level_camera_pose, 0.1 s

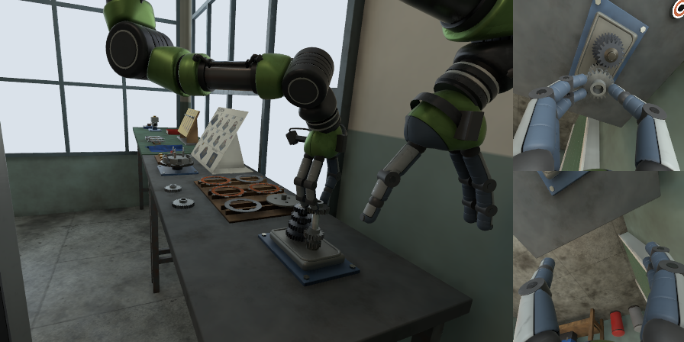R 227 131 354, 0 100 0, 100 0 7, 126, tips 0 -75 146, 12 74 147, -12 74 147. L 133 185 548, 0 100 0, 72 0 69, 30, tips 0 23 144, 12 -25 147, -12 -25 147. Base. Camera 319, 1 24 97, 100 -6 0
R557533338500600500600500507126t500500500i500500500m500500500 L533546387500600500572500569030t500500500i500500500m500500500 B500500500

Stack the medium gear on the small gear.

L533547387500600500572500569015t500467483i500529488m500529488
